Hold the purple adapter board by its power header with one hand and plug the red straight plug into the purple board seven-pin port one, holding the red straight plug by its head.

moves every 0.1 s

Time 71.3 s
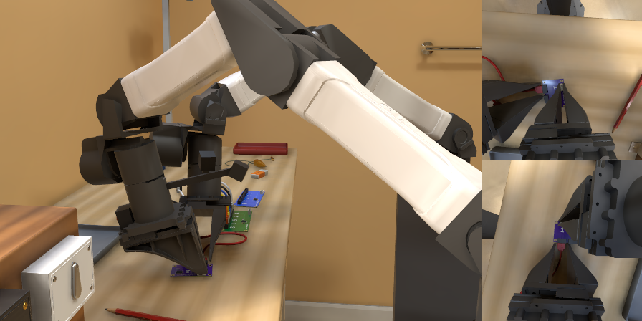C512 R484578439505590457400507502021 L487579429518598498499498400005

hold
R499501500
R499501502 L503500504
R499500502501500501500
hold
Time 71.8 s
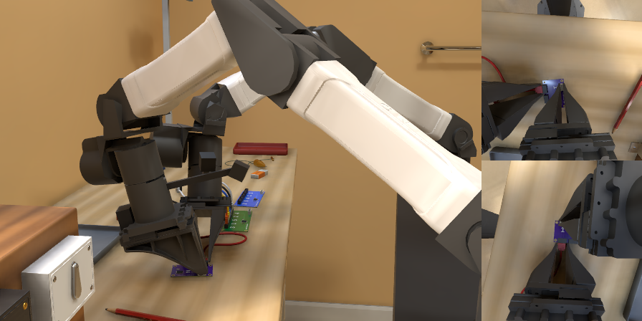C512 R484579440505590457400507503018 L487579429518598498499498400005

L503501503
hold
R499500501500500501482
hold
R499500500
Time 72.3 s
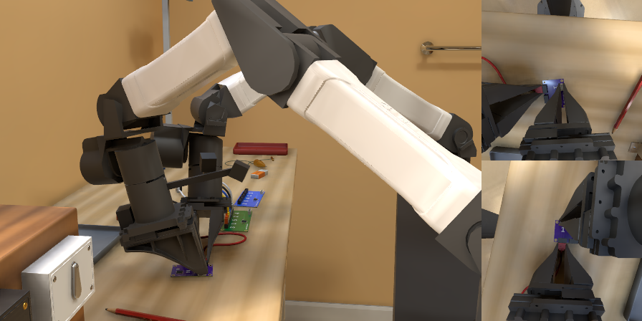C512 R484579440505590457400507503013 L487579429518598498499498400005

hold
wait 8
R499496494496499501500 L500500514506498499500
R499493487492498502500 L498500526511497500500
R498487480488497502500 L493498540517495501500
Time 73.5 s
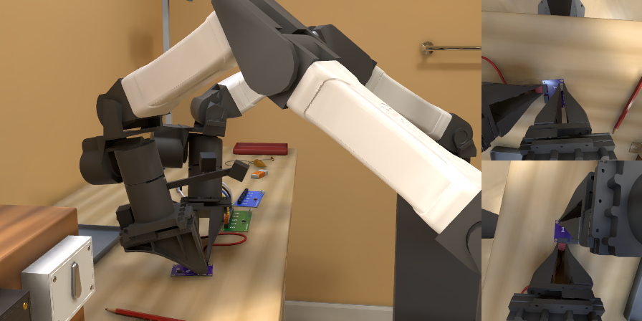C512 R485579439505590456400507502013 L487579429517598499500499400005

R498480472484496503500 L490495553524494502500
R498473463479494504500 L486491566530493503500
R499466455474493505500 L484487577537492504500
R500461449471492505500 L482483585541491504500
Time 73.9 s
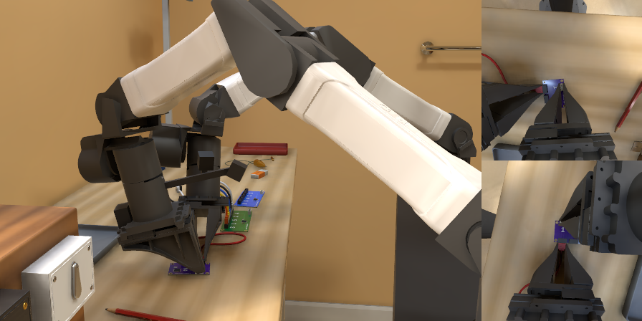C512 R484578439505589455400506501013 L486579432516599502500502400005

R501457445468492505500 L481480591545491504500
R501456445468492505500 L481479592
R500459448469493505500 L482481589543492503500
R499468456475494504500 L486487573535493502500
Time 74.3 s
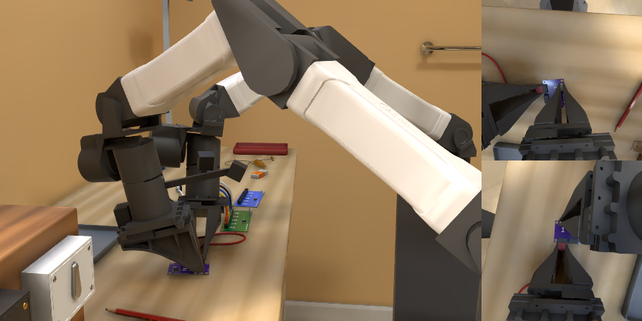C512 R484578438505589454400506501013 L486579432515599503500503400005

R500478466482496503500 L492493554526494500500
R500486477488498502500 L498497535516496499500
R500495489494499501500 L502499518508498498500
R499501498499500501500 L505500505502500498500
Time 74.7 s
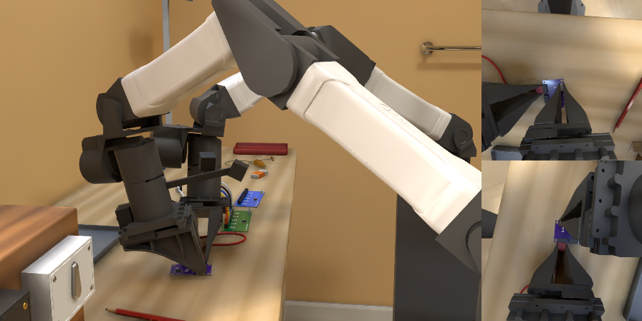C512 R485579439505590456400506501013 L487579430517599499500499400005

R500505506503501500500 L508500493497501496500
R500506507504501500500 L508501491496501496500
R500506506 L507500491496501497500
R500504502502500499500 L507500497499500497500
R500501498500500500500 L506500502501500498500
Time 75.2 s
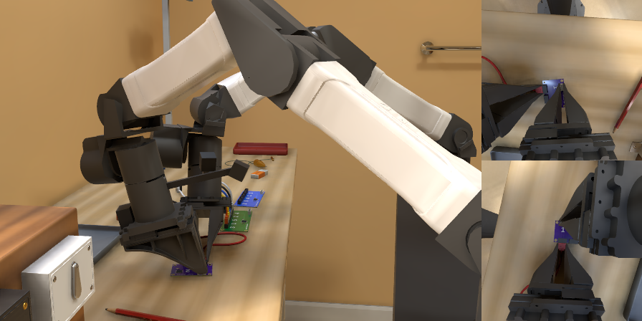C512 R484579440505590457400507502013 L487579429517598498499498400005

L505500503501500498500
hold
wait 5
R499502499501500500516
hold
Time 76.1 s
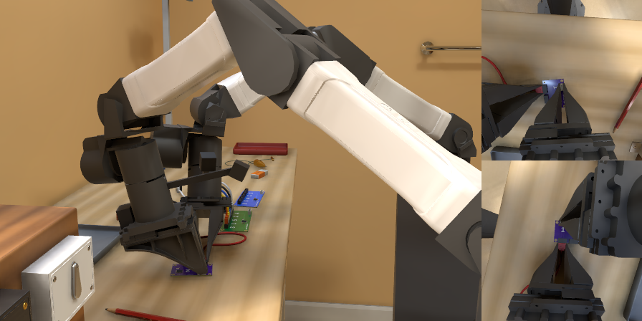C512 R485579440505590457400507502013 L487579429517598498499498400005

hold
R499501499500500501500
hold
hold
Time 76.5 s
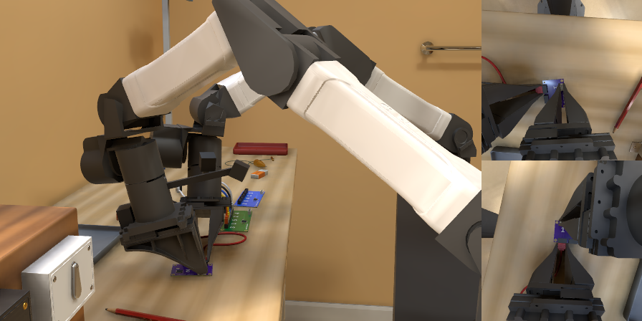C512 R484579440505590456400506502026 L488579429517598498499498400005

hold
hold
R502497500
R503488501
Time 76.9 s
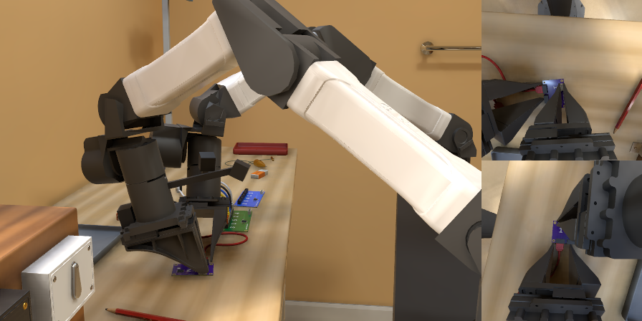C512 R484578440505590456400506502029 L488579429518598498499499400005

R505477502
R505467502
R506465503 L501500502
R509466505 L499500502501499499500
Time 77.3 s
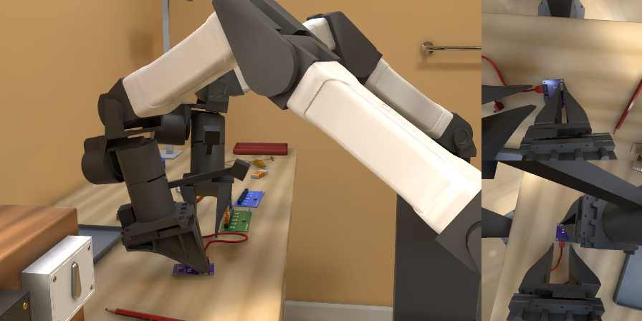C512 R486568441505590457400506502029 L488579429518598498499499400005

R511469506500500500500 L494499501
R512475508 L487499498
R511482508 L480499495
R509487507 L477500493
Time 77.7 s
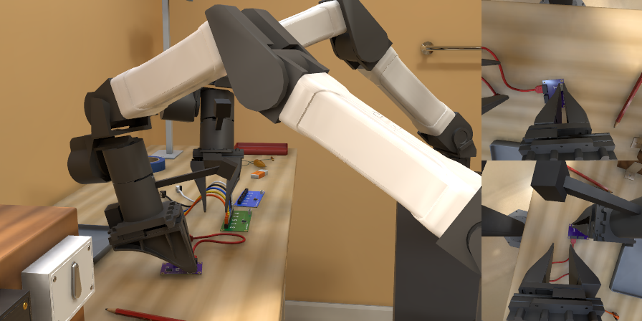C512 R490559444504590457400506503029 L482579429518598499500499400005

R507491505 L481501494
L488501496
L494501497499501499516
L498501498
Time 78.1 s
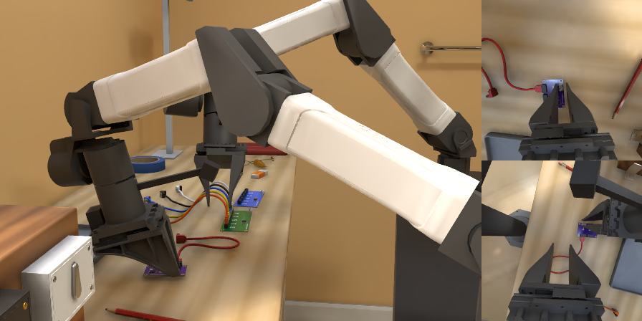C512 R491558444504590457400506503029 L477579428518598499500499400021

hold
L501501499500500500500
L501496498
L501487497
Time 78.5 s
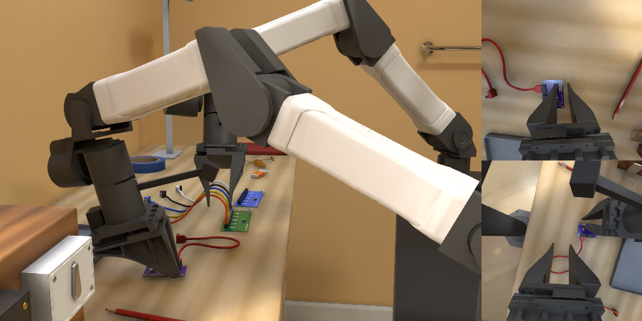C512 R491558444504590457400506503029 L477578427519598499500499400021

L503478494
L507471489500500502500
L511470483500500505500
L516473477500500508500
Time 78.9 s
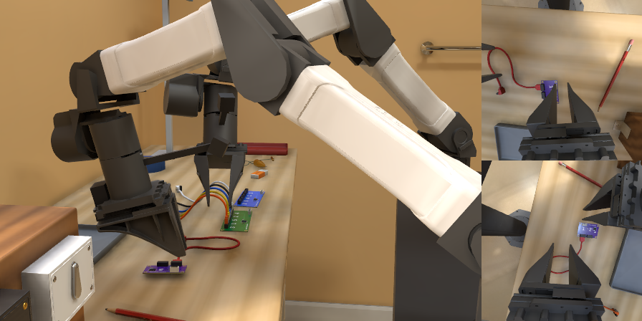C512 R491558444504590457400506503029 L481568422516599499501499400021

L518479473500500511500
L520486471500500512500
L519491472500501511500
L516495477500501509500
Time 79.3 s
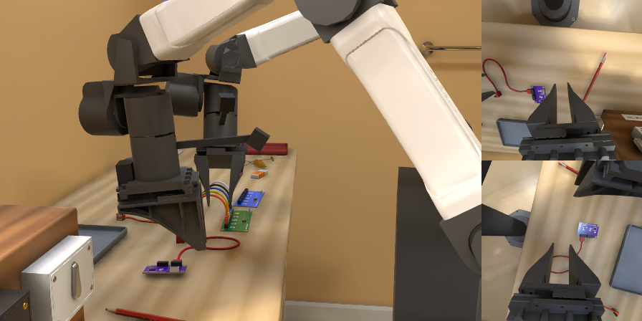C512 R491558444504590457400506503029 L488563412502600499501499400021

L511498484500500506500
L506499492
hold
hold
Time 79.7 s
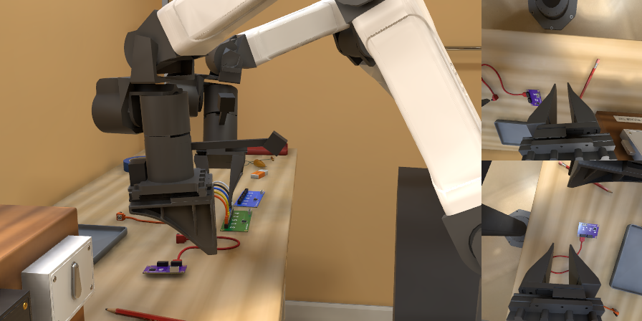C512 R491558444504590457400506503029 L490563410499600499501499400021

hold
hold
hold
hold
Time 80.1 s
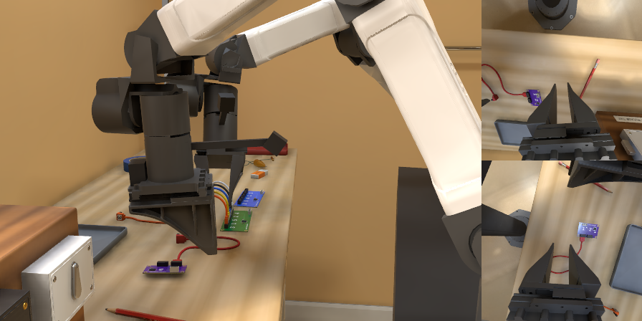C512 R491558444504590457400506503029 L490563410499600499501499400021

hold
hold
hold
hold
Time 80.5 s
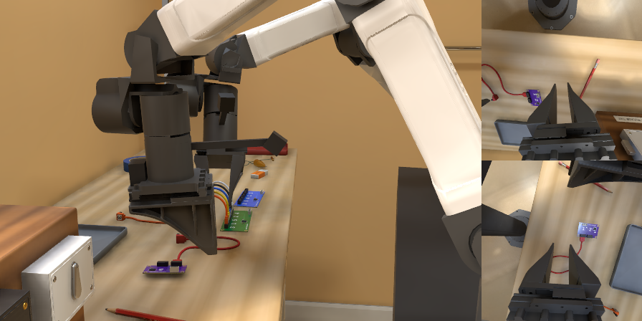C512 R491558444504590457400506503029 L490563410499600499501499400021

done
